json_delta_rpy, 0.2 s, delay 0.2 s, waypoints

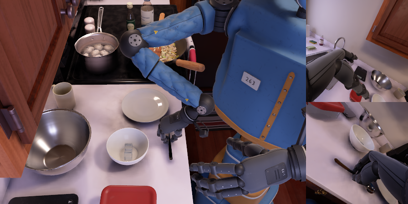R 332 -206 22, -9 -9 -99, 71 -70 0, 3, tips 17 36 123, 24 55 125, 6 55 125, -13 40 58. L 529 76 406, 2 -87 -49, -100 2 -9, 96, tips 17 13 122, 29 -106 124, 6 -107 125, -18 -107 121. Camera 864 223 909, -51 -49 -71, -70 72 0

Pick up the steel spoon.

{"right": {"position": {"x": 10.2, "y": -0.3, "z": 36.3}, "rotation": {"roll": 0.0, "pitch": -0.1, "yaw": -0.5}, "grip": 0.00, "thumb": {"thumb_x": 1.7, "thumb_y": 10.9, "thumb_z": -3.5}, "index": {"index_x": -1.0, "index_y": -6.8, "index_z": -2.3}, "middle": {"middle_x": 0.0, "middle_y": -4.2, "middle_z": -2.2}, "ring": {"ring_x": 0.0, "ring_y": 1.0, "ring_z": -0.6}}, "left": {"position": {"x": -0.2, "y": -0.1, "z": 0.2}}}
